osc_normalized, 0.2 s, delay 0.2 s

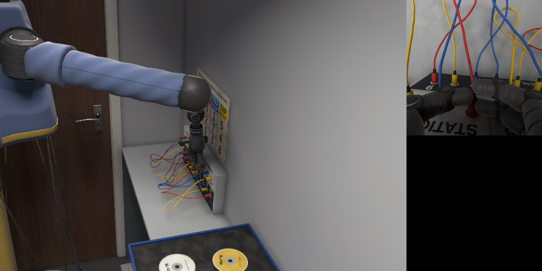R 732 -260 164, 6 -5 -100, 17 98 -4, 0, tips 0 -13 159, 15 7 159, -15 13 161. Base. Camera -64 -1661 1144, 45 77 -45, 88 -48 6

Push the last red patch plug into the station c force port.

[-0.030, 0.005, -0.004, 0.000, 0.000, 0.000, 1.00, 0.000, 0.000, 0.000, 0.000, 0.000, 0.000, 0.000, 0.000, 0.000, 0.000, 0.000, 0.000]
